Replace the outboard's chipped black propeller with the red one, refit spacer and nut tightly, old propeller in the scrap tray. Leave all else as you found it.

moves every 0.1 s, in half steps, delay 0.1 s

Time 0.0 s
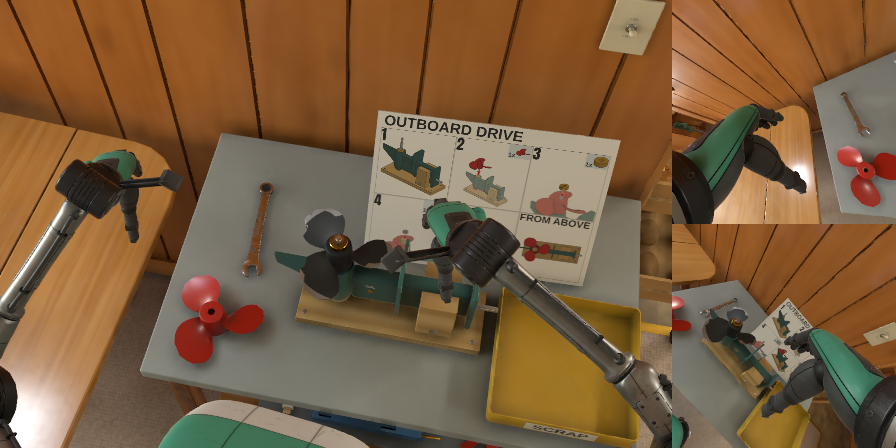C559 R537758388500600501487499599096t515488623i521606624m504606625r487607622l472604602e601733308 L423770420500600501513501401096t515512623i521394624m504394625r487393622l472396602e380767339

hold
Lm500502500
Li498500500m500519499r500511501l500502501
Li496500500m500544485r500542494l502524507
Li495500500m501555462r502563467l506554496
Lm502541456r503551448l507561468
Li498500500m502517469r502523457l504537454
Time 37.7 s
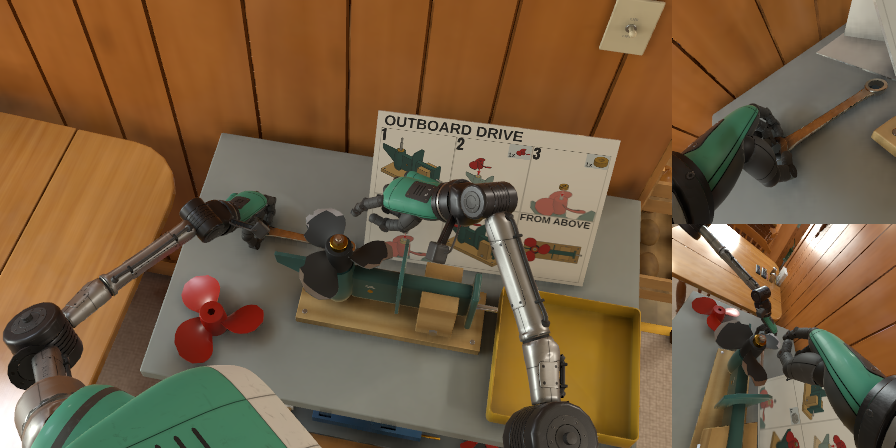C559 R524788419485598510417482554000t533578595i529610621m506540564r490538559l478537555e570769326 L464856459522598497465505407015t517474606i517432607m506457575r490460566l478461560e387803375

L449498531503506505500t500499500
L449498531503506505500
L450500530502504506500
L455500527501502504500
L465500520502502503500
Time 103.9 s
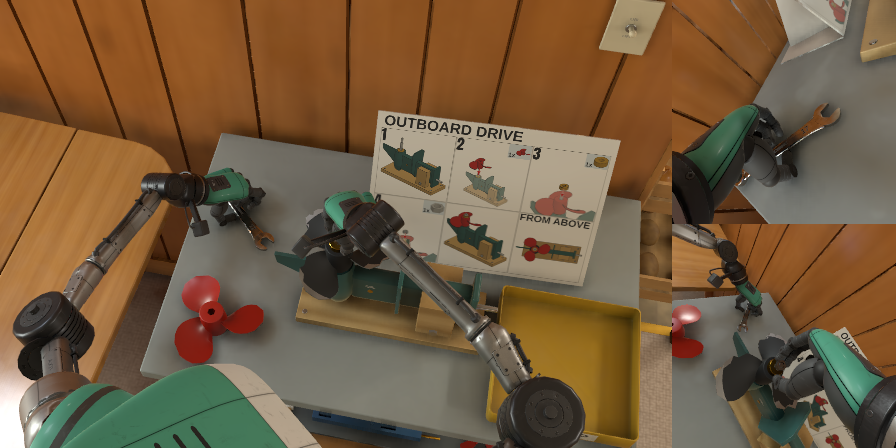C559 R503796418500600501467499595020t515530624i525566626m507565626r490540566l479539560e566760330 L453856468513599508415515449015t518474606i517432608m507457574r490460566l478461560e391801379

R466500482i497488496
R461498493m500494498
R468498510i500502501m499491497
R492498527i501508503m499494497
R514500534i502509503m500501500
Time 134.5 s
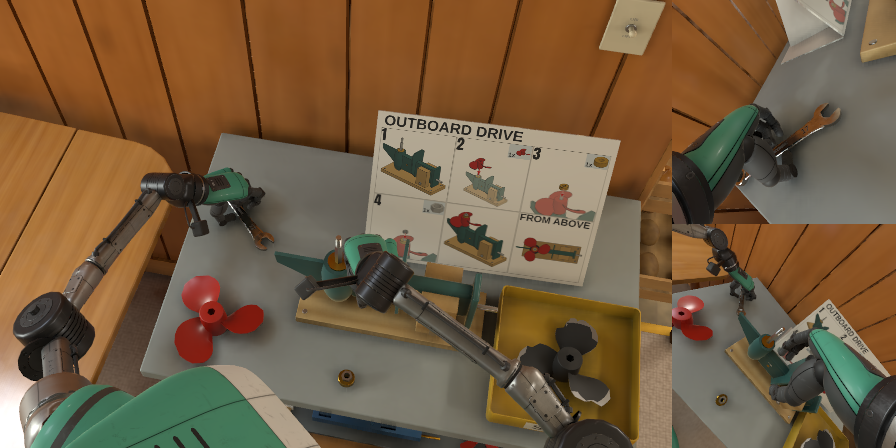C559 R507792396500600500484500599049t514515624i524578625m506579626r490540566l478539560e578756316 L453856468513599508415515449015t518474606i517432608m507457574r490460566l478461560e391801379

R395536517500476500500
R397540516503476500500
R398550515501478502500
R401554516501478502500
R402556517501476502500e436526545
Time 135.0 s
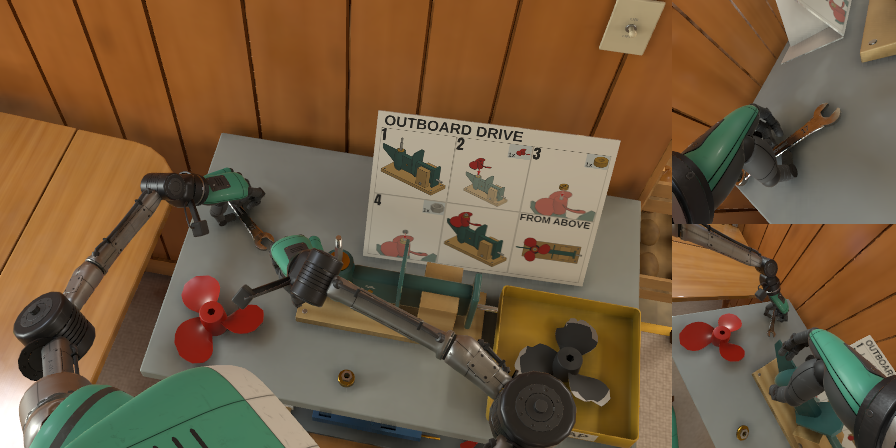C559 R480802400500600499464501593049t514515624i524578625m506579626r490540566l478539560e563759332 L453856468513599508415515449015t518474606i517432608m507457574r490460566l478461560e392801379

R402556517503476500500e431524541
R405558515503482500500e429528538
R410562514e425530533
R422570514
R435572512e438552516
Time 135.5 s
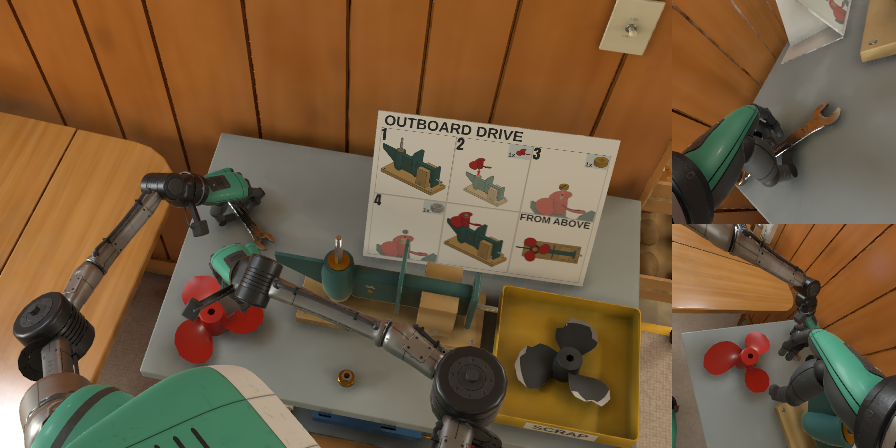C559 R455818405500600499451501587049t514515624i524578625m506579626r490540566l478539560e545766342 L453856468513599508415515449015t518474606i517432608m507457574r490460566l478461560e391801379

R452570509e451560507
R467562506e462556502
R479550505e476546497
R487538502e483540497
R492524503e490528497
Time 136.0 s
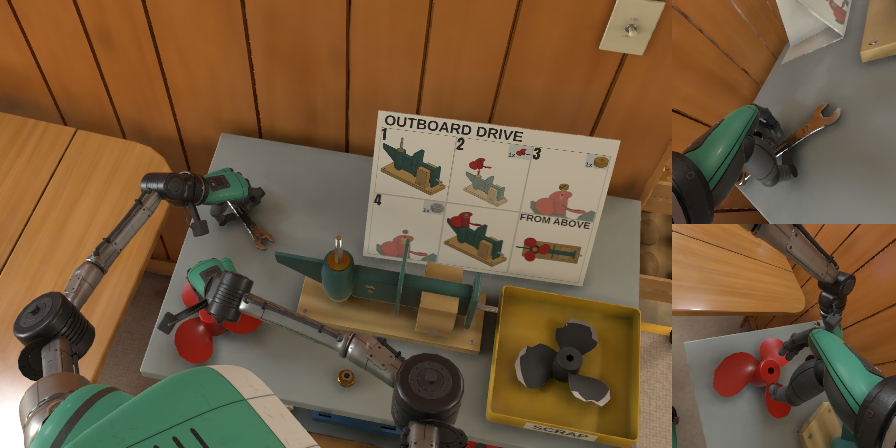C559 R445834407500600500451500587049t514515624i524578625m506579626r490540566l478539560e533779344 L453856468513599508415515449015t518474606i517432608m507457574r490460566l478461560e392801379

R497512502
R498504501
hold
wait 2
R502502499500502500500
R499506498500506500500
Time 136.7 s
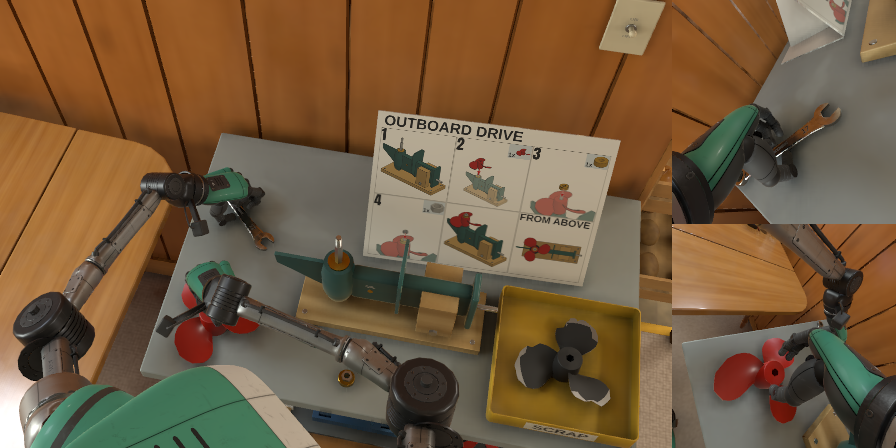C559 R444836407500600500451500587049t514515624i524578625m506579626r490540566l478539560e531783344 L453856468513599508415515449015t518474606i517432608m507457574r490460566l478461560e391801379

R499510498500508500500
R499512498500506500500
R500512500
R500510500
R500510500
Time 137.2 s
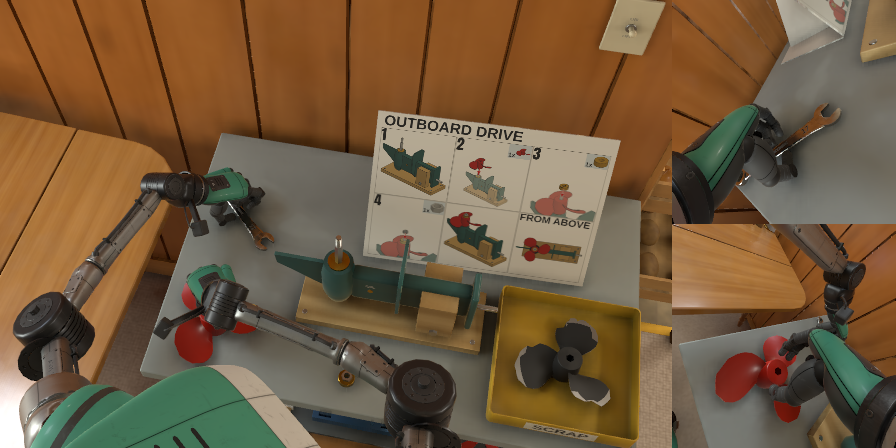C559 R444839407500600500455500589049t514515624i524578625m506579626r490540566l478539560e530784344 L453856468513599508415515449015t518474606i517432608m507457574r490460566l478461560e391801379

R500510500
R499510498e497518495
R499510498e497524492
R502510499e498522494
hold
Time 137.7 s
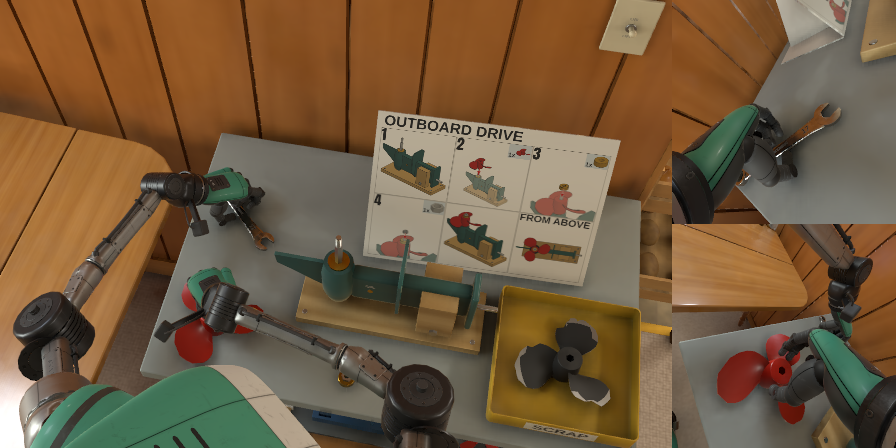C559 R444841407500600500455500589049t514515624i524578625m506579626r490540566l478539560e530787343 L453856468513599508415515449015t518474606i517432608m507457574r490460566l478461560e391801379

hold
hold
Rt501505500i500496500m500495500
Ri500495500m500494499
R500500500t500505500i500495500m500494500
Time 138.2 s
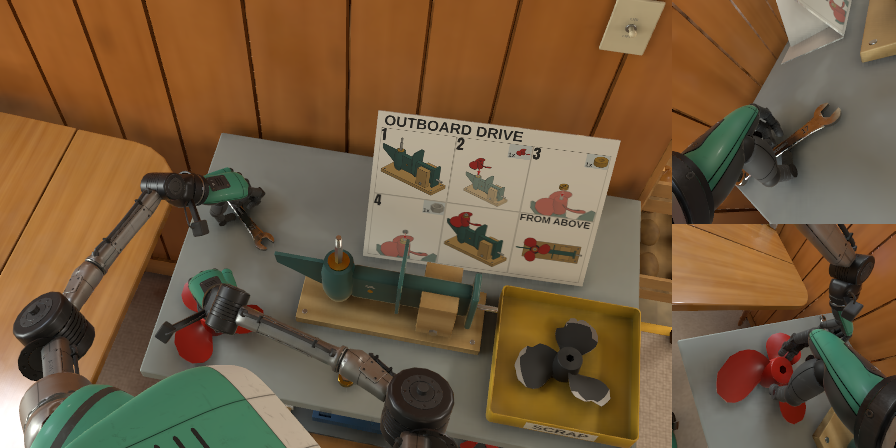C559 R444842407500600500455500589045t515517624i524577625m506576626r490540566l478539560e530789343 L453856468513599508415515449015t518474606i517432608m507457574r490460566l478461560e391801379

Rt500504500i499500500m500494500
Rt500501500i500499500m500499500
Rt501509498i499495499m500496498r500500499l501500499
Rt501516497i499491499m500493497r500500497l501500497
Rt502520495i499490498m499491497
Rr500500497l501500497
Rt501520496i499489498m499490497r500500497l501500498
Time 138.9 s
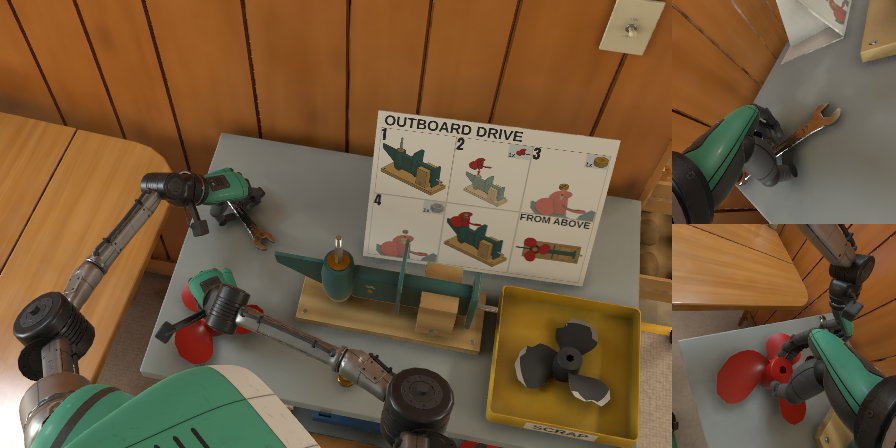C559 R444842407500600500455500589038t515521624i524574625m506572625r490540563l479539557e530789343 L453856468513599508415515449015t518474606i517432608m507457574r490460566l478461560e391801379

Rl501500498
Rm500490497r500500497l500500498
hold
R500494500r500501497l500500498
R500480500
R505462497
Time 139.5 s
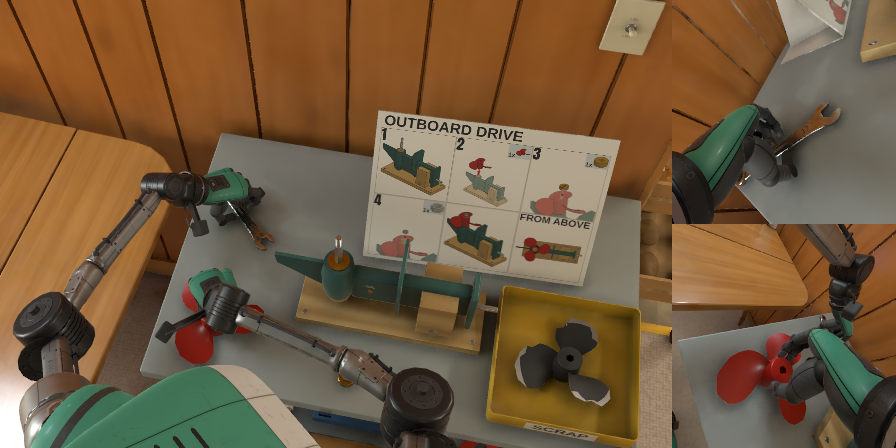C559 R444841407500600500455500589038t515520624i524574625m506572625r490540558l479540553e530788343 L453856468513599508415515449015t518474606i517432608m507457574r490460566l478461560e391801379

R516446489r500501498l500501499
R534438479
R555434467
R566426461r499502499l500501499e573468486
R560414468e564460487
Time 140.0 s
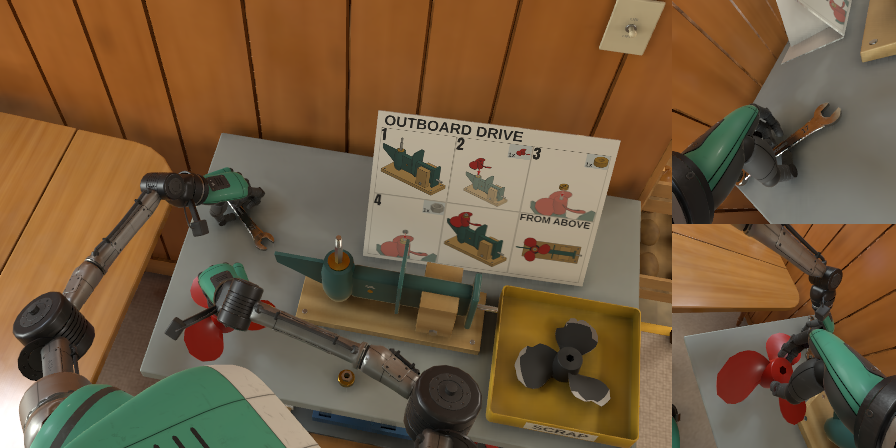C559 R452828402499600501455499589038t515520624i524574625m506572625r490541556l478541552e538784342 L453856468513599508415515449015t518474606i517432608m507457574r490460566l478461560e391801379

R548400478e548454491
R536394489497500500500e529454497
R529390497e517450500
R524388500e508448501
R526388502e506448501
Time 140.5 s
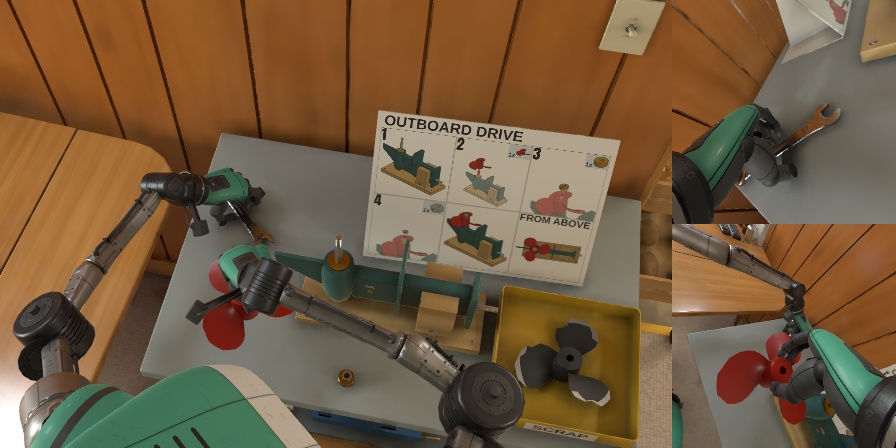C559 R463802398499600500455500589038t515520624i524574625m506572625r490543556l478541551e550774340 L453856468513599508415515449015t518474606i517432608m507457574r490460566l478461560e391801379

R533390509e506450498
R547404518e511458495
R566426535e519470489
R581452546
R590474554
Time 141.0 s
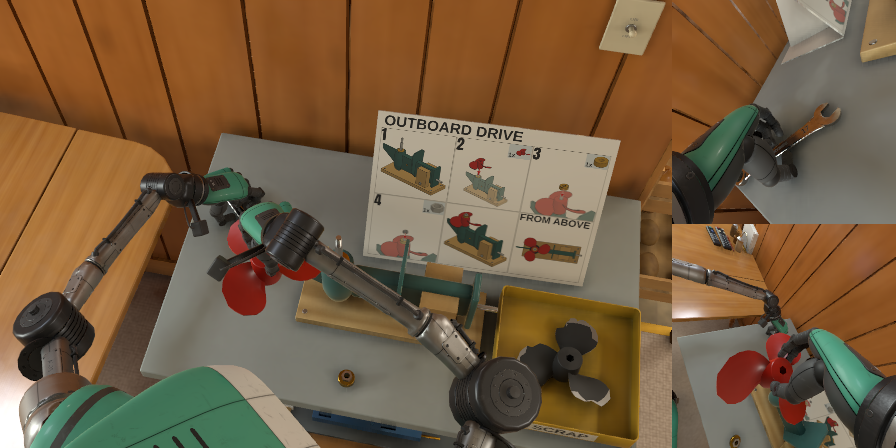C559 R478778404500600500455500589038t515520624i524574625m506572625r490543556l478541551e554762338 L453856468513599508415515449015t518474606i517432608m507457574r490460566l478461560e391801379

R589492557
R582500555
R572500547
R561498538
R544502528
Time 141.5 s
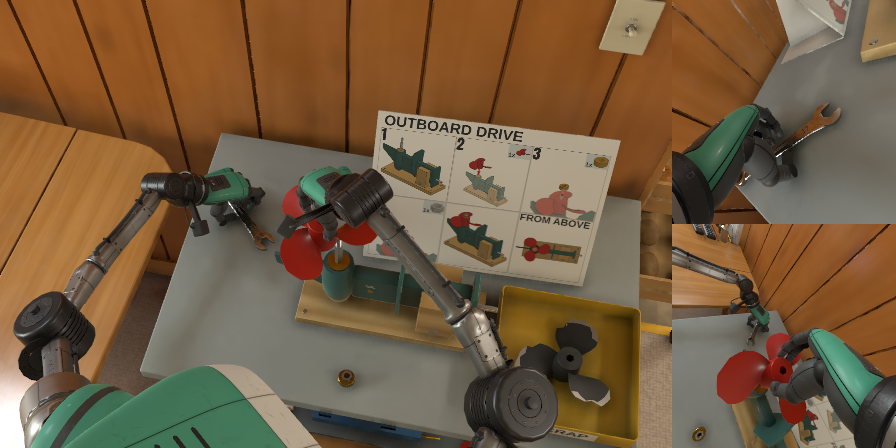C559 R496778416499600500455500589038t515520624i524574625m506572625r490543556l478541551e558763336 L453856468513599508415515449015t518474606i517432608m507457574r490460566l478461560e391801379

R526510516
R513514508
hold
R500502500
hold
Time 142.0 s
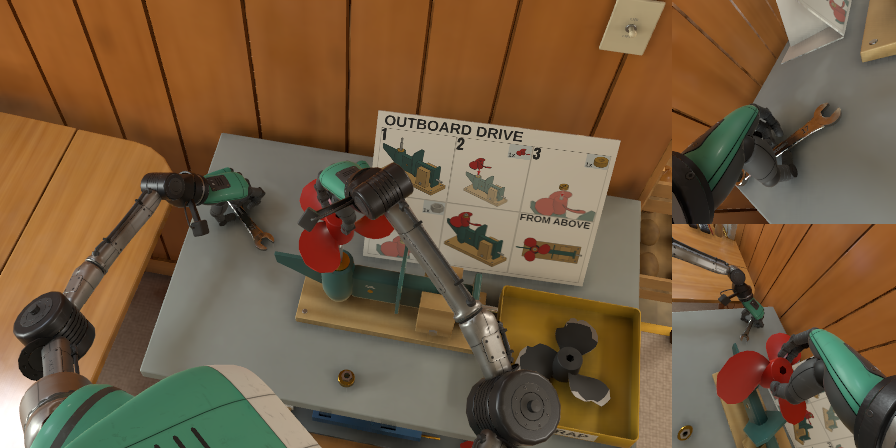C559 R502780420500600500455500589038t515520624i524574625m506572625r490543556l478541551e559765335 L453856468513599508415515449015t518474606i517432608m507457574r490460566l478461560e391801379

hold
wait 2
R499502498500496500500
R496506498
R496508498
R499508498
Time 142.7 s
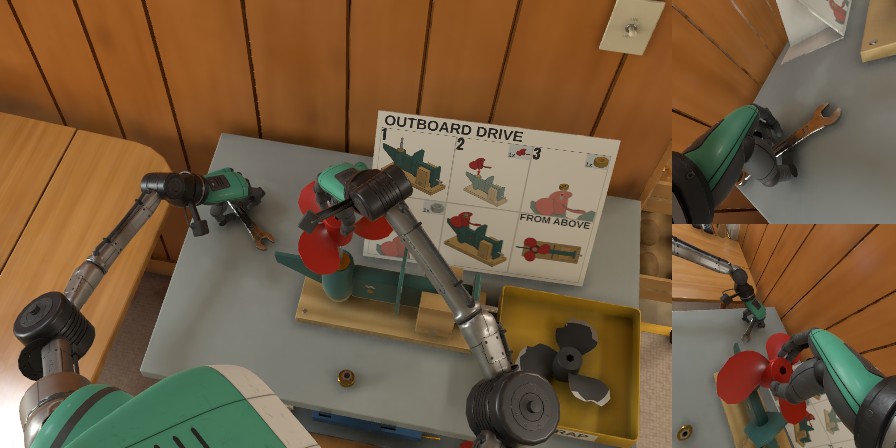C559 R501782420500600500454500589038t515520624i524574625m506572625r490543556l478541551e559765335 L453856468513599508415515449015t518474606i517432608m507457574r490460566l478461560e391801379

R500510497
R500510497
R500510500e505500497
R500508500
R500508500
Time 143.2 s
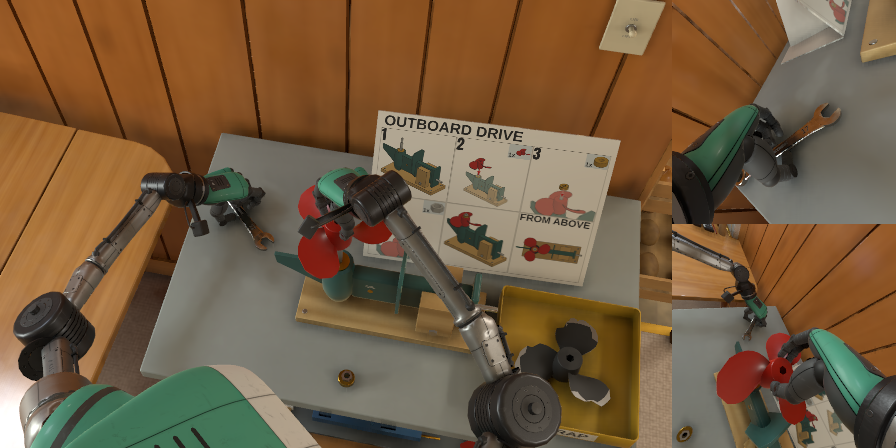C559 R501785420500600500454500589038t515520624i524574625m506572625r490543556l478541551e559767335 L453856468513599508415515449015t518474606i517432608m507457574r490460566l478461560e391801379

R499508498
R500510497
R500510497
R500510500
R500508500
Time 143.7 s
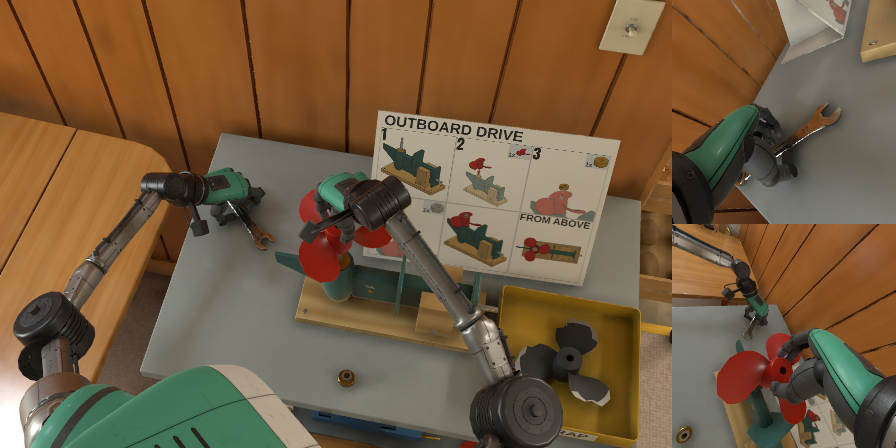C559 R501788420500600500454500589038t515520624i524574625m506572625r490543556l478541551e560768335 L453856468513599508415515449015t518474606i517432608m507457574r490460566l478461560e391801379

R499508498
R499510498
R499510498
R500508500t503520495m500491498
R500508500
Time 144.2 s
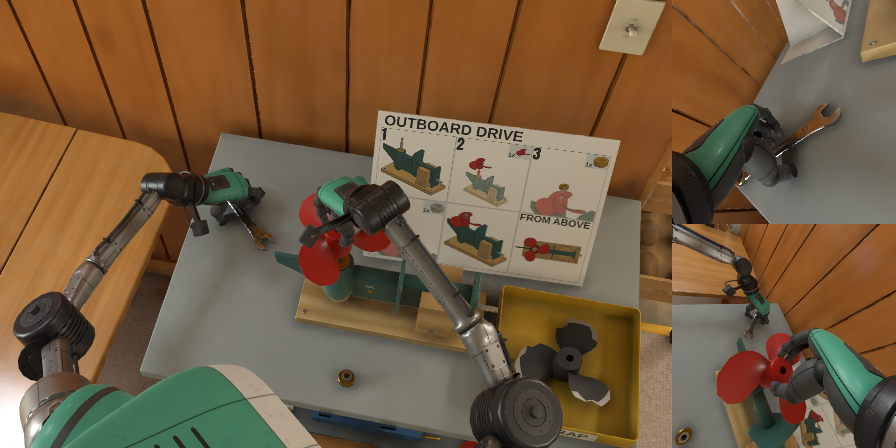C559 R501791420500600500454500589038t515520624i524574625m506572625r490543556l478541551e560770334 L453856468513599508415515449015t518474606i517432608m507457574r490460566l478461560e391801379

R500508500
R499510498
R499510498
R499510498
R500508500
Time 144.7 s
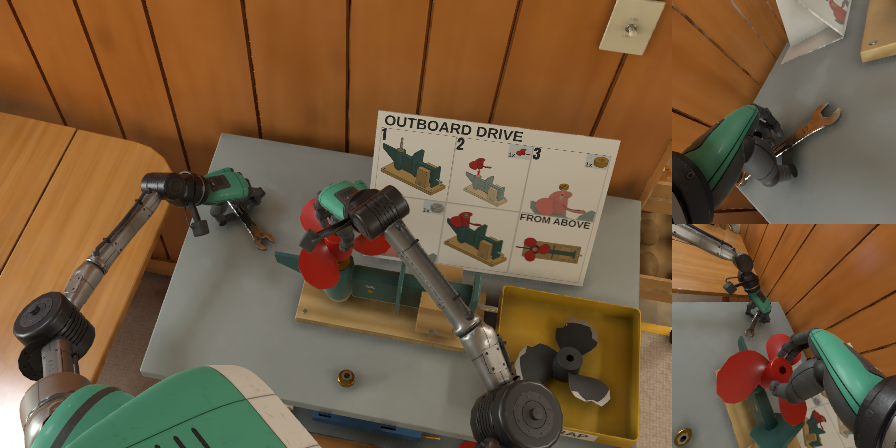C559 R501794420500600500454500589038t516520624i524574625m506572625r490543556l478541551e561771334 L453856468513599508415515449015t518474606i517432608m507457574r490460566l478461560e391801379

R500508500
R499510498
R499510498
R499510498
R499508498t501520495
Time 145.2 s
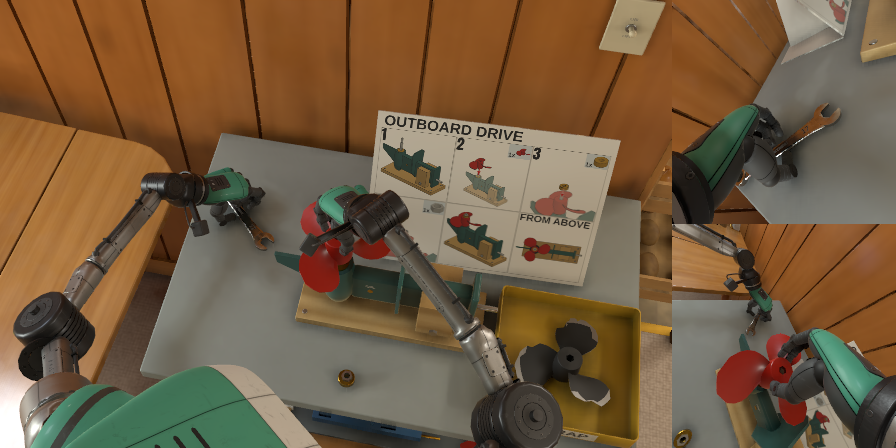C559 R501797420500600500454500589038t516520624i524574625m506572625r490543556l478541551e561773333 L453856468513599508415515449015t518474606i517432608m507457574r490460566l478461560e391801379

R499510498
R499510498
R499510498
R500508500
R500508500
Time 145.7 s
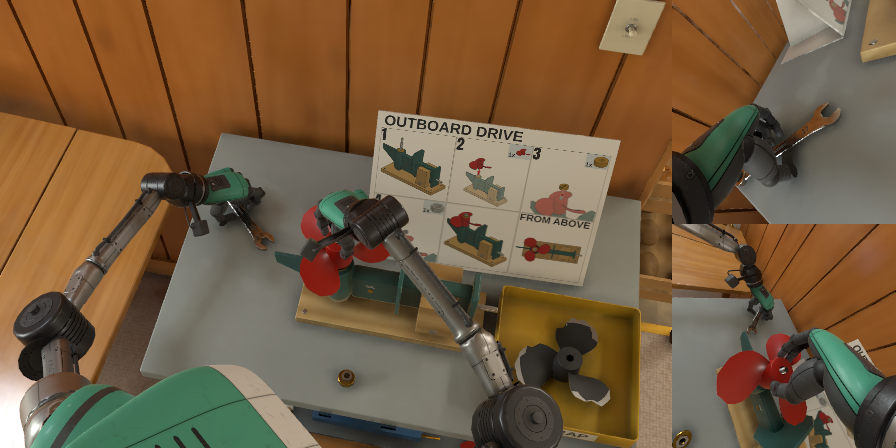C559 R501800420500600500454500589038t515520624i524574625m506572625r490543556l478541551e561774333 L453856468513599508415515449015t518474606i517432608m507457574r490460566l478461560e391801379

R499510498
R497510500
R497508500
R497508500
R499510498
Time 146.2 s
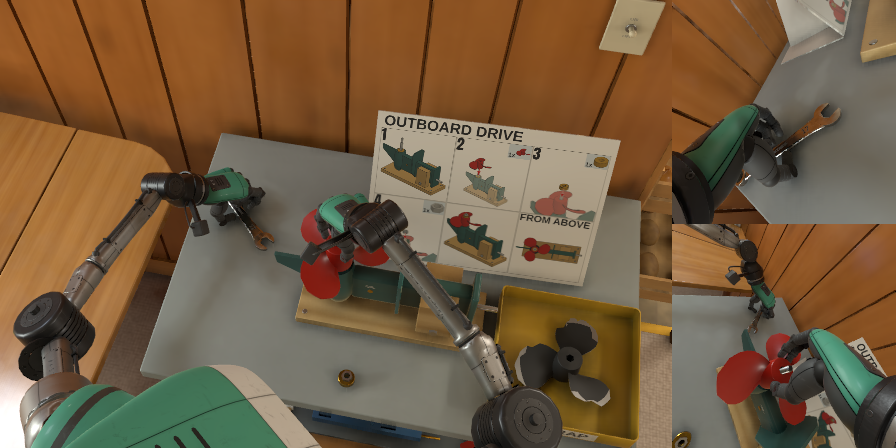C559 R501803420500600500454500589038t515520624i524574625m506572625r490543556l478541551e561776333 L453856468513599508415515449015t518474606i517432608m507457574r490460566l478461560e391801379

R499510498
R499498498
hold
hold
hold
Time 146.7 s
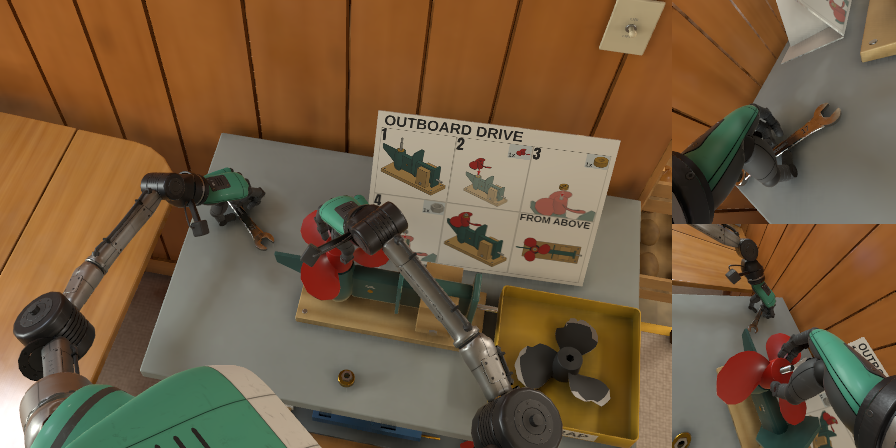C559 R501803420500600500454500589038t515520624i523573625m506572625r490543556l478541551e562777333 L453856468513599508415515449015t518474606i517432608m507457574r490460566l478461560e391801379

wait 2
Rt502518496i499492498m500492497
Rt501507499i500496499m500497499
Rt500499500i500501500m500501500
Rt500499500i500501500m500501500
Rt500499500i500502500m500502500
R500500500t500498500i500502500m500502500
Ri500502500
Ri500501500
R500498500m500502500r500499502l500499501
R500486500t501501500i500499500r501497503l500499504
R500470500m500501500r500498506l500499503
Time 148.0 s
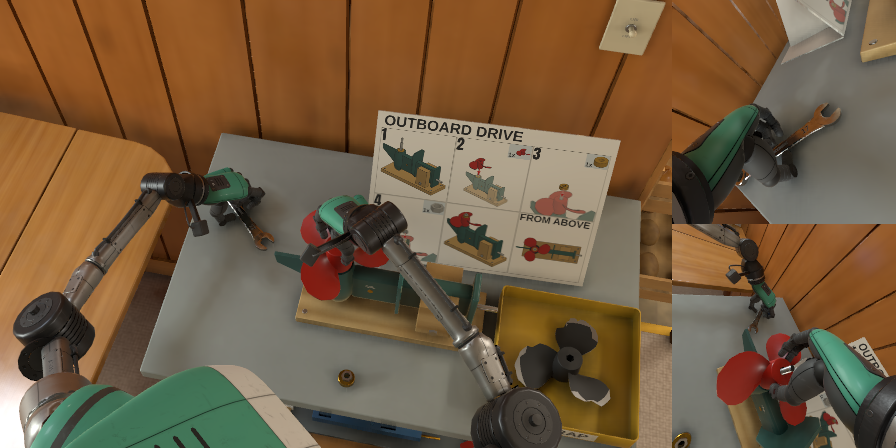C559 R501803420500600500454500589045t514516624i524577625m507575625r490543556l478541551e561777333 L453856468513599508415515449015t518474606i517432608m507457574r490460566l478461560e391801379

R500450497r500499504l501499505
R500436490l501499504
R504436463500504500500r500500502l501499504
R506452428500508500500r500500502
R510472403500516500500r500500502
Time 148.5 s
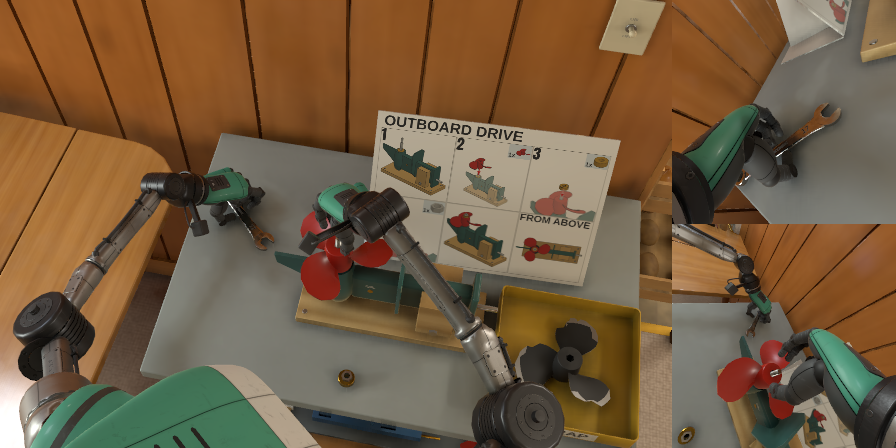C559 R501791417499600500454500589044t515517624i524576625m507577625r490540562l478539558e562771333 L453856468513599508415515449015t518474606i517432608m507457574r490460566l478461560e391801379

R510486393500520500500r500500502l500500501e554496452
R510496388497522500500r500500502e552496449
R508502389497522500500r500500502e546498448
R508524399497522500500
R508550411497522500500
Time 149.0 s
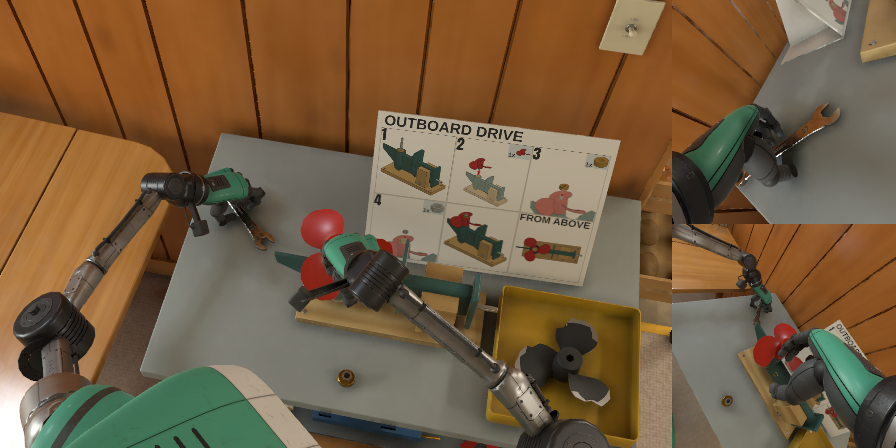C559 R503787390500600501470499595044t515517624i524576625m507576625r490540565l478539560e575771320 L453856468513599508415515449015t518474606i517432608m507457574r490460566l478461560e391801379

R508580438497522500500
R505598469497522500500
R503608493497518500500
R501610504500516500500
R500610507500510500500e498542487
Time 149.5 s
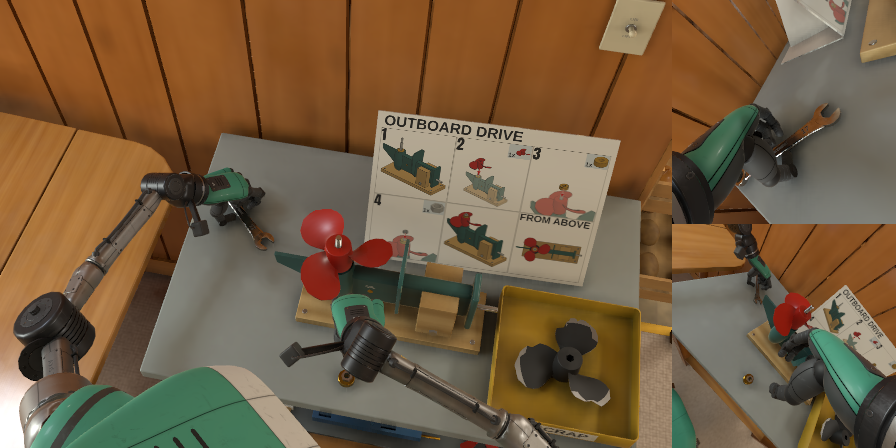C559 R505808378500600500489500599044t515517624i524576625m507576625r490540566l478539560e580780311 L453856468513599508415515449015t518474606i517432608m507457574r490460566l478461560e392801379

R501608509
R503600508
R503590508
R502576506
R501562504
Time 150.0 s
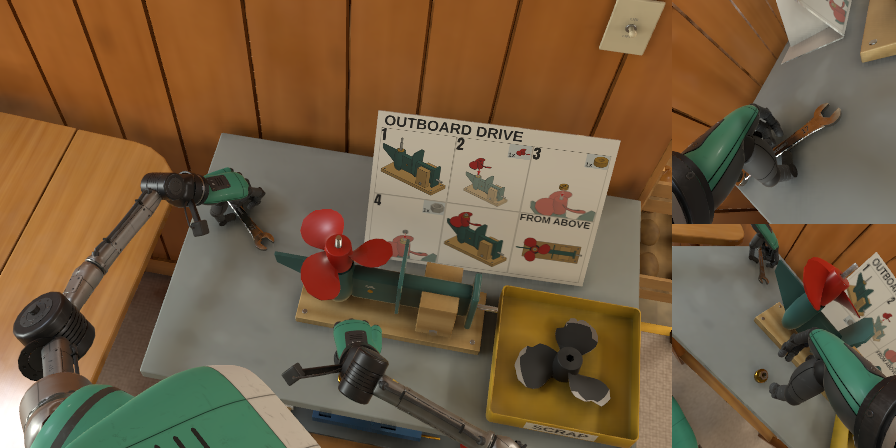C559 R505834380500600499493501600044t515517624i524576625m507576625r490540566l478539560e579791308 L453856468513599508415515449015t518474606i517432608m507457574r490460566l478461560e391801379

R501546504
R500532503
R501520502e500502500
hold
R501502502
